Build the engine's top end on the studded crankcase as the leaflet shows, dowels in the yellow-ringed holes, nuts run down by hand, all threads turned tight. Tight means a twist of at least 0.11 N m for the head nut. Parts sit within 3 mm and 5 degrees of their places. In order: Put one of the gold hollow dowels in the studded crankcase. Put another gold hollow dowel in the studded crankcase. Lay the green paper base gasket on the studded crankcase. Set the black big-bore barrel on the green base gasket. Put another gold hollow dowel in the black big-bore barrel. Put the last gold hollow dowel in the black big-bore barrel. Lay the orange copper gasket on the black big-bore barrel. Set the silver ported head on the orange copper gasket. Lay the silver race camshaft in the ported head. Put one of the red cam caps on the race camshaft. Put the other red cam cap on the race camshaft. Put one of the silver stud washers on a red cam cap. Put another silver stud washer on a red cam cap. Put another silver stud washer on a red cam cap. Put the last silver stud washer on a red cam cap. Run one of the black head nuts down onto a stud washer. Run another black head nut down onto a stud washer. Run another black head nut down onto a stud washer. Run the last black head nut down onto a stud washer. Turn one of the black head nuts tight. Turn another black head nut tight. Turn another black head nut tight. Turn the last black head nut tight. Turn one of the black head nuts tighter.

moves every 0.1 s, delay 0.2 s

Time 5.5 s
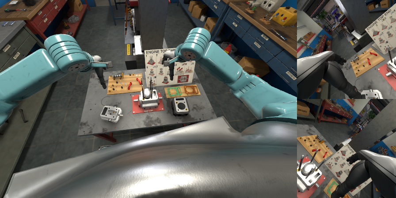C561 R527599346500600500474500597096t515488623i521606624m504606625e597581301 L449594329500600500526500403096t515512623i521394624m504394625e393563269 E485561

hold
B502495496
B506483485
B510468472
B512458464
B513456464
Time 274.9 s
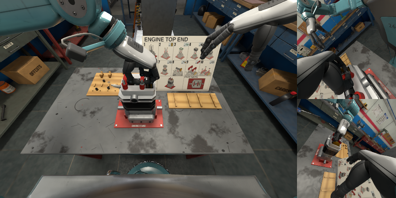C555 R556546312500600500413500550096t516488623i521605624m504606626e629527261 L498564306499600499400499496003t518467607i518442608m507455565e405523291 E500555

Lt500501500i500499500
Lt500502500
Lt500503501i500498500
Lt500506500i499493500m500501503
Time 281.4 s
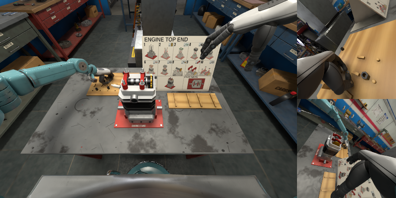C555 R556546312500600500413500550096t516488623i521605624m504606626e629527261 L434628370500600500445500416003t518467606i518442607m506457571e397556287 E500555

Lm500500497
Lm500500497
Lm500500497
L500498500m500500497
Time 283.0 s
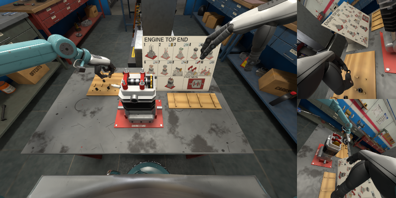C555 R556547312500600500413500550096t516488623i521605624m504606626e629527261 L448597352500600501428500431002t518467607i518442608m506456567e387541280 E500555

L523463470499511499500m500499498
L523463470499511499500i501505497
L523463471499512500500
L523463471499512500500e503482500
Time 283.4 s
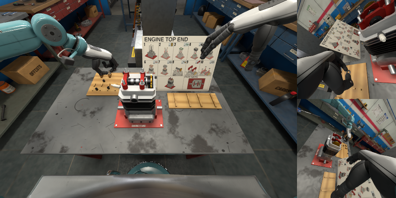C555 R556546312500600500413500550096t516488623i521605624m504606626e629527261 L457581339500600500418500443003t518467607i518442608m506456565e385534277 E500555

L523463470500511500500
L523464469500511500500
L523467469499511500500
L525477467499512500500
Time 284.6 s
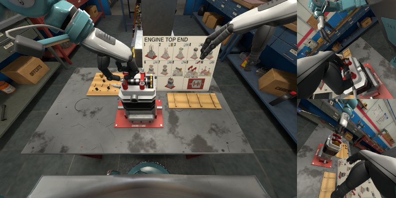C555 R556547312500600500413500550096t516488623i521605624m504606626e629527261 L483559306499600500402499482003t518467607i518442608m506455565e392522281 E500555

L500500500
hold
hold
hold
L500501502498500500500
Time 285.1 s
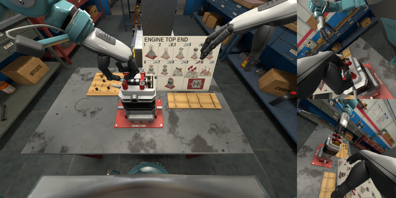C555 R556547312500600500413500550096t516488623i521605624m504606626e629527261 L483559306499600500401499483003t518467607i518442608m506456567e392522281 E500555

L501502503497500501500
L501503502
L500504501499500501500
L500504500
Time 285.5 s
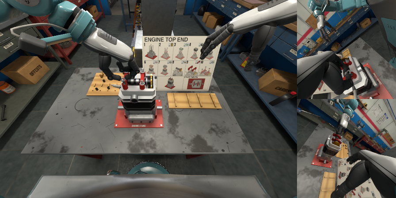C555 R556547312500600500413500550096t516488623i521605624m504606626e629527261 L483560306499600497401498483003t518467607i518442608m506456567e393523282 E500555

L500504500
L500505500
L500505500
L500506500
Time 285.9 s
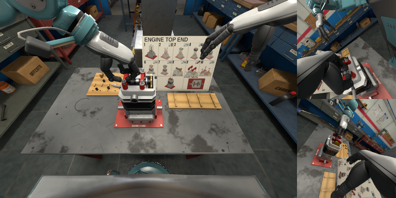C555 R556547312500600500413500550096t516488623i521605624m504606626e629527261 L483562306498600496402497483003t518467607i518442608m506456567e393524283 E500555

L500505500
L500503500
hold
hold
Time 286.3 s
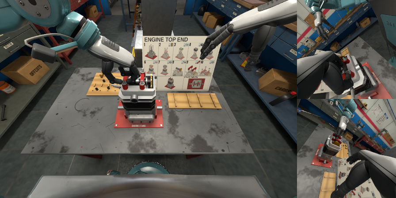C555 R556547312500600500413500550096t516488623i521605624m504606626e629527261 L483564306498600496401497483003t518467607i518442608m506456567e393524283 E500555

hold
Lt500498499i500501499
Lt500499500i500501500
Lt500501500i500499500
Lt500502500i500498500
Lt500503500i500497500
Lt500507500i499492500m500500502
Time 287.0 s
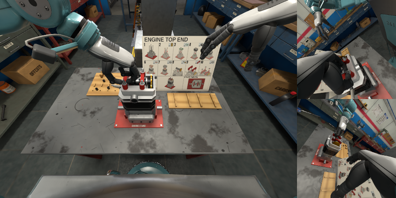C555 R556547312500600500413500550096t516488623i521605624m504606626e629527261 L483564306498600497402498483003t518467607i518442608m506456567e393525283 E500555

Lt500505501m500501504
Lt499503500m500501505
Lm500500504
Lt500500499m500500503
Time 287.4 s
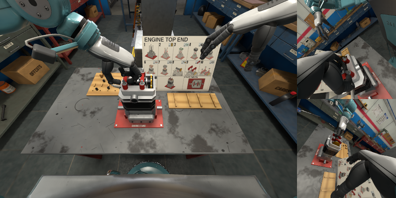C555 R556547312500600500413500550096t516488623i521605624m504606626e629527261 L483564306498600497402498483013t518473607i518434608m506456570e393524283 E500555

hold
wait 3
L500497500
L500490500
L500483500
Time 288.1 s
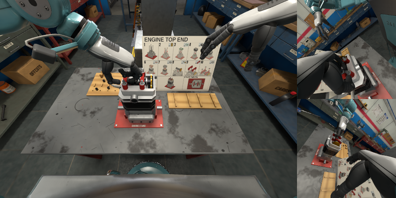C555 R556547312500600500413500550096t516488623i521605624m504606626e629527261 L483564306498600496402497483013t518473606i517433608m506457574e393524283 E500555

L500479500
L500483500
L500492500
hold
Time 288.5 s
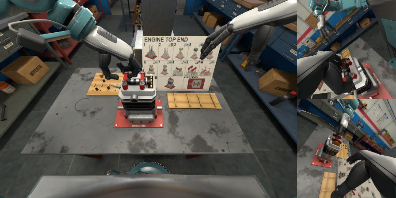C555 R556547312500600500413500550096t516488623i521605624m504606626e629527261 L483556306498600497402498483013t518473606i517433608m506457574e394521282 E500555

L500500500
hold
Lt500501501i500498502
Lt500507509i498491511
Lt500520517i497477517
Lt499531516i498469514
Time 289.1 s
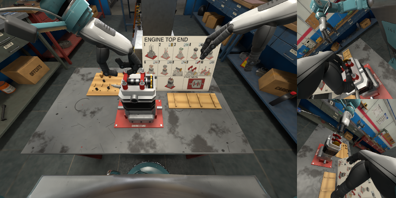C555 R556547312500600500413500550096t516488623i521605624m504606626e629527261 L483555306498600497402498483016t518474608i517431611m506457574e394521282 E500555

Lt499530509i500474506
Lt499522501
Lt499510498i501493498
Lt498504499
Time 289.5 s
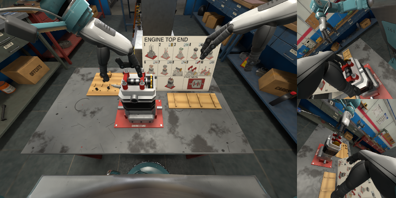C555 R556547312500600500413500550096t516488623i521605624m504606626e629527261 L483555306498600497402498483066t517508624i515398625m506457574e394521283 E500555

hold
Lt499501500
hold
hold
hold
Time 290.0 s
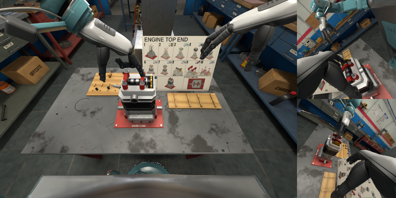C555 R556547312500600500413500550096t516488623i521605624m504606626e629527261 L483555306498600497402498483072t515512623i515394623m506457574e394521283 E500555

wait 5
Lt500498501i500502501
Lt500493501i499513502
Lt500487501i500518502
Lt500488501i500515501
Lt500488500i500510500
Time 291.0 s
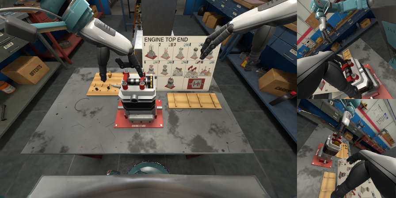C555 R556547312500600500413500550096t516488623i521605624m504606626e629527261 L483555306498600497402498483063t515508624i515402625m506457574e394521282 E500555

Lt500489500i500511500
Lt500489500i500511500
Lt500488500i500511500
Lt500489500i500512500
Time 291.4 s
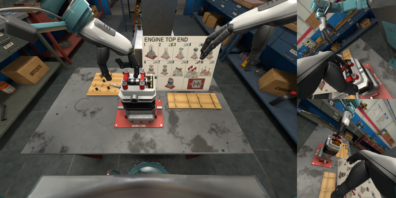C555 R556547312500600500413500550096t516488623i521605624m504606626e629527261 L483555306498600497402498483038t515491625i515420626m506457574e394521282 E500555

Lt500491500i500508500
Lt500491500i500506500
Lt500498500
Lt500498499i500507498m500500499
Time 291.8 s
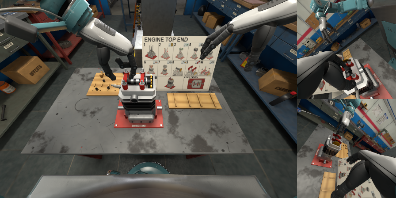C555 R556547312500600500413500550096t516488623i521605624m504606626e629527261 L483555306498600497402498483021t515480625i515430626m506457574e394521282 E500555

Lt500498500i500502500m500500501
Lt500499500i500502500
Lt500495500i500503500m500500499
Lt500498500i500499500m500499500
Lt500497500i500501500
